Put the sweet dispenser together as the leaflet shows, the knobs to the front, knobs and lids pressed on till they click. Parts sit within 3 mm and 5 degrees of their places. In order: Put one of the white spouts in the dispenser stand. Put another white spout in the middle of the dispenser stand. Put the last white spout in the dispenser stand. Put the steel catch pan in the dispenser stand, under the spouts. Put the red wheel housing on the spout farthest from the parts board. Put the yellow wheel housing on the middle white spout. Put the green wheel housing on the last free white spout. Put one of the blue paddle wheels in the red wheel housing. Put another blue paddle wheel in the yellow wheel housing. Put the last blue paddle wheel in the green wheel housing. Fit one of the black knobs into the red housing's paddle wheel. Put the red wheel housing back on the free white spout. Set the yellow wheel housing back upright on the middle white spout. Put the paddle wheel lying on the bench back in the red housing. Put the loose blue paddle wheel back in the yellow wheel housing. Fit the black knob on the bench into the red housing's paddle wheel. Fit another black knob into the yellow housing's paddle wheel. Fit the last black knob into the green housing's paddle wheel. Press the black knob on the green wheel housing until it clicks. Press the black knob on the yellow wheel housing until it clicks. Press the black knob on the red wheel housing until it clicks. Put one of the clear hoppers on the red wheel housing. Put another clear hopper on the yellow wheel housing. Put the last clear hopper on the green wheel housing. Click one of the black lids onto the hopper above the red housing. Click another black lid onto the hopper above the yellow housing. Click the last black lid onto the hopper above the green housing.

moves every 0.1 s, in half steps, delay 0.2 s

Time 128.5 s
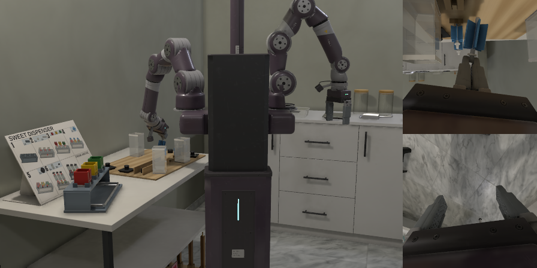C511 R639580711500600500463500593094e600466713 L451617833524564573415477548006e455517763

L472488461480510532500
L473490454478510532500
L475492450478510532500
L477494445476510530500
L478496441475512529500
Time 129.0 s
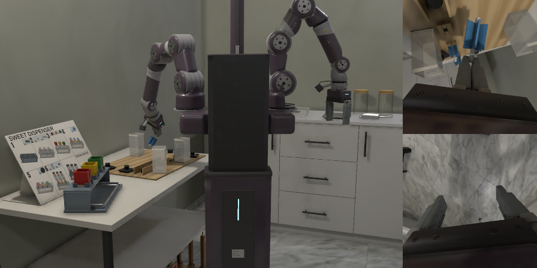C511 R639580710500600500463500593094e600466713 L443613823509581559429463561006e458506759

L478496438474512527500
L478496436472512526500
L480498431471512524500
L481498430471514524500
L484496427471514524500
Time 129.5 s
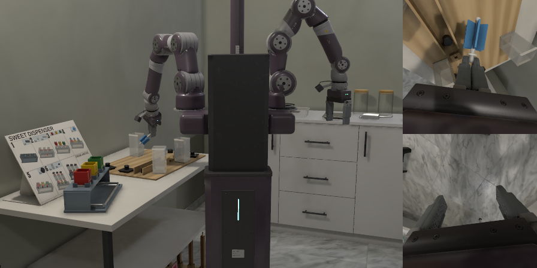C511 R639580710500600500463500593094e600466713 L437612807493592539446463576006e460497756

L484496424469514523500
L486496423468514521500
L486494420467514520500
L487494422467514517500
L489492420465516516500
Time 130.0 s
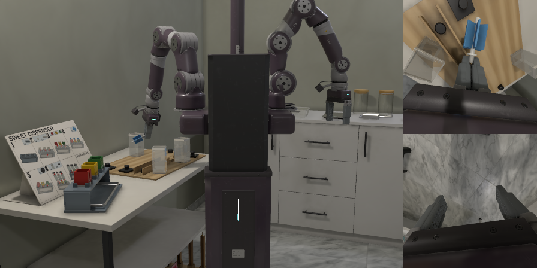C511 R639580710500600500463500593094e600466713 L433611788477596517464476590006e461490756

Re500502500 L490492419465516516500e494486517
L492490420465516516500
L493488422464514514500
L494488421464516511500
L496486422464516511500
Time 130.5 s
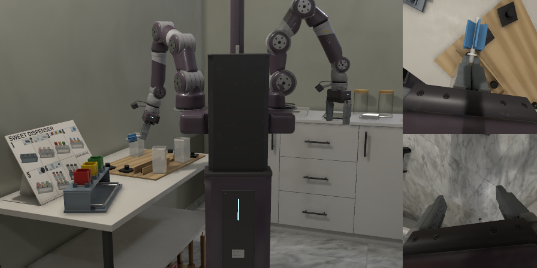C511 R639580710500600500463500593094e600466713 L430608767465593493480500598006e460486759

L496484422464516511500
L499484425464516509500
L500484426463516507500
L502486432463514504500
L502488438465514503500
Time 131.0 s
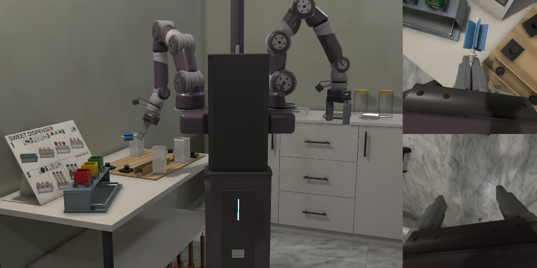C511 R639580710500600500463500593094e600466713 L429604748454584472494528596006e459486759

L502496452474512502500
L501504466484506501500
L502506482492502500500
hold
hold
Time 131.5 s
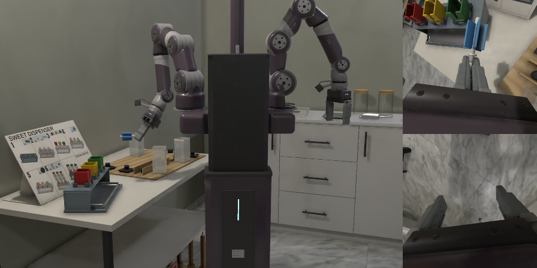C511 R639580710500600500463500593094e600466713 L430603735449576458502549587006e458490762

hold
B497501500
B490504500
B480508500
B469512500
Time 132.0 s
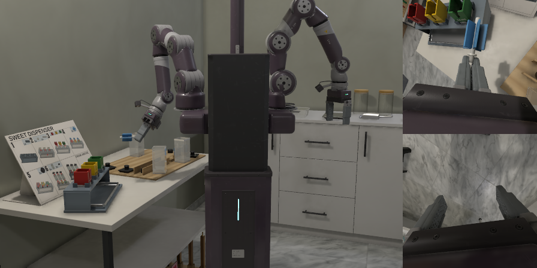C511 R639580710500600500463501593094e599466711 L430603735449575458502550587006e457490761

B459515500
B451518500
B444521501
B439523501
L499500499 B437524500
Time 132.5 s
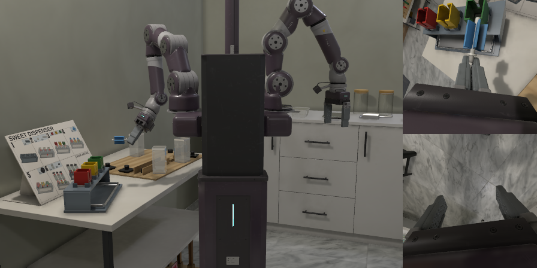C511 R631580690500600500463500593094e590466689 L422603715449575458502550587006e448490739

B438524500
B437524500
B441522501
B447520501
B454518500
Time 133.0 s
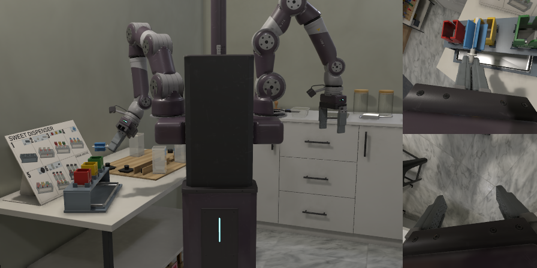C511 R617580658500600500463500593094e577466657 L408603682450575458502550587006e435490706

B462514500
B473510500
B484506500
hold
hold
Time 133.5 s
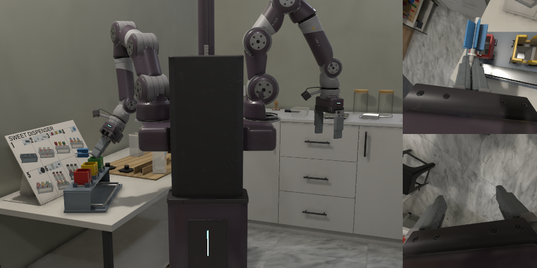C511 R609580637500600500462500593094e569466639 L399603661450576458502549587006e427490689

hold
hold
hold
L499514496
L497528497
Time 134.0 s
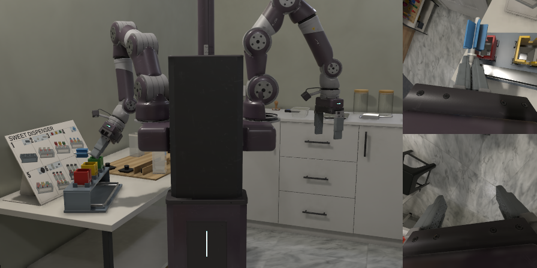C511 R609580638500600500463500593094e569466639 L400603661450575458502550587006e427490689

L497534500500502500500
L497532500
L500520497
L501506499
hold
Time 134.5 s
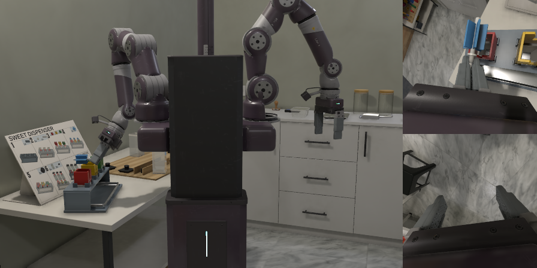C511 R609580637500600500462500593094e569466639 L399610661449575458502550587006e424498692

hold
L500512497500498500500
L500524494
L500528497500498500500
L501526499
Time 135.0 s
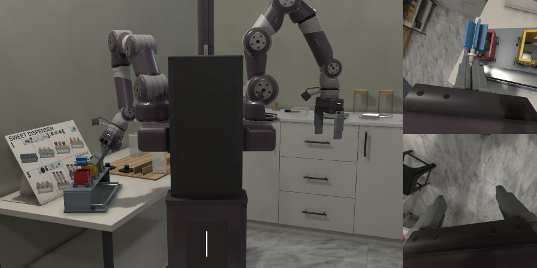C511 R609580637500600500462500593094e569466639 L399612660450575458502550587006e423501693

L501528501
L500532500
L500534500
L500534500
L501526499
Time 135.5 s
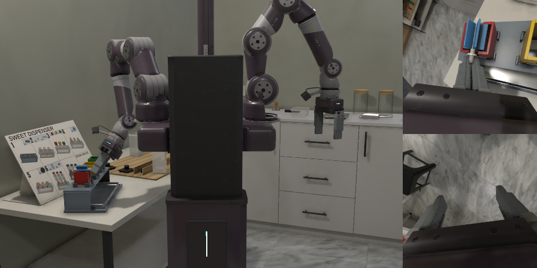C511 R609580637500600500462500593094e569466639 L399620660450575457501550587006e421510696

L500518500
L500510500
hold
hold
hold
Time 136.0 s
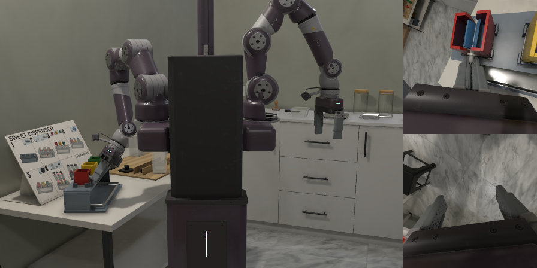C511 R609580637500600500462500593094e569466639 L399626660450575458501550587006e421515697

L500482500
L500464500
L500454500
L500450497
L500448497
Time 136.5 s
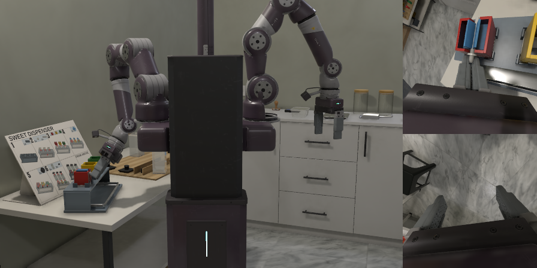C511 R609580637500600500462500593094e569466639 L399620660450576458502549587006e422508695

L500450500
L500468500499502501500
hold
hold
hold
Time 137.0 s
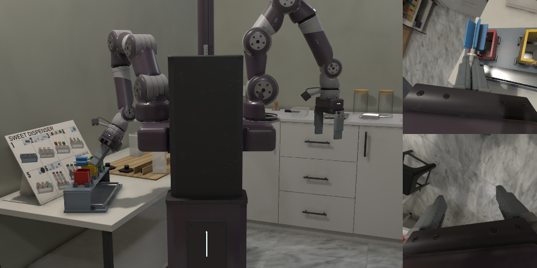C511 R609580637500600500462500593094e569466639 L399610660449575458502550587006e424498691

hold
L500512500500498500500
L500524500
L500526500
L501524501
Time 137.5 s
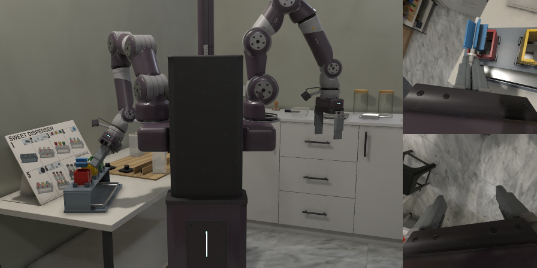C511 R609580637500600500462500593094e569466639 L399613660450575457501550586006e424501693

L503528500
L500534500
L500534500
L500532500
L500528500
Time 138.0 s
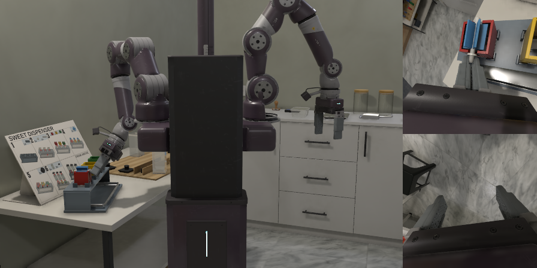C511 R609580637500600500462500593094e569466639 L399621660450575457501550586006e422510695

L500520500
hold
hold
L500500500
hold
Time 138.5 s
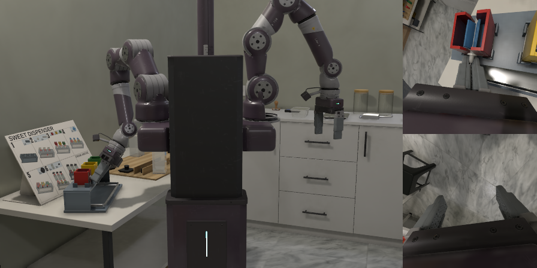C511 R609580637500600500462500593094e569466639 L399626660450575458501550587006e421515696

L500500500500500500521
hold
L501496499
L508482500
L515464502
L516442515501496499500
